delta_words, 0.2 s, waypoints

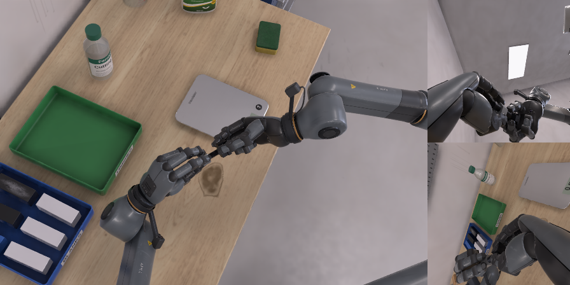R 91 951 460, -84 13 -53, -29 73 62, 7, tips 17 37 123, 25 61 123, 6 61 123, -14 43 57. L 50 957 430, 84 0 55, 3 100 -4, 11, tips 16 -33 122, 25 -63 124, 6 -59 123, -14 -43 56. Camera 1223, 7 89 44, 100 -8 0

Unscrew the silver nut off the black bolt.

R right 4 near 1 tipaway 23 tipleft 15 close 7t503522491i500488495m499492496r500500500 L right 1 near 1 tipnear 24 tipright 16 close 11t506478492i499514496m500507497r500501500
